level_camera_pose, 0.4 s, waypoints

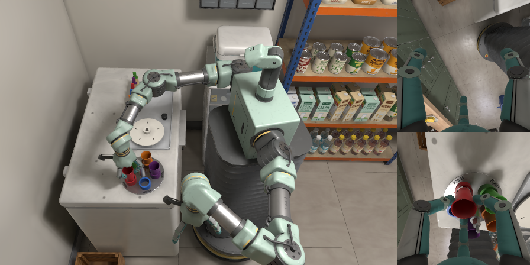R -271 1176 687, 0 100 0, 41 0 91, 40, tips 0 -28 146, 24 14 146, -24 14 146. L 17 986 381, 0 100 0, -21 0 98, 142, tips 0 82 147, 71 -41 147, -71 -41 147. Base. Camera 1275, 3 79 61, 100 -3 0
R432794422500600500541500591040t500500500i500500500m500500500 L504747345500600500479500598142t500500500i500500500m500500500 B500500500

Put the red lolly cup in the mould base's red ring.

R432800422500600500541500591025t500508497i490495497m512494496
